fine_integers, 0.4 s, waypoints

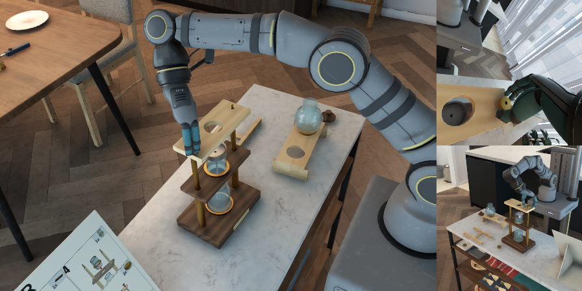R 491 132 303, 0 0 -100, -68 73 0, 32, tips 12 17 104, 18 61 105, 3 61 105. Base. Camera 117 589 843, 41 -60 -69, -85 -52 -5
49093,13246,30287,-11450,29240,1,3168,1212,1712,10439,1799,6142,10525,334,6138,10504,0,0,0

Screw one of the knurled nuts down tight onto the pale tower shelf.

49181,13309,30356,-11424,29254,-29,2075,1241,2310,10441,1798,5529,10526,335,5526,10507,8,26,0
